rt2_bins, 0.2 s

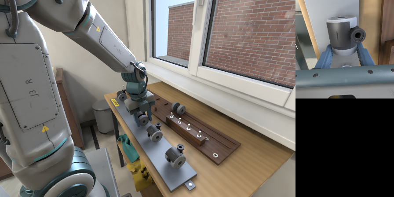R 341 172 47, 13 0 -99, 99 6 13, 49. Camera 161 -264 407, 37 80 -47, 90 -43 -3

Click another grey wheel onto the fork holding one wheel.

0 128 132 128 128 128 128 172
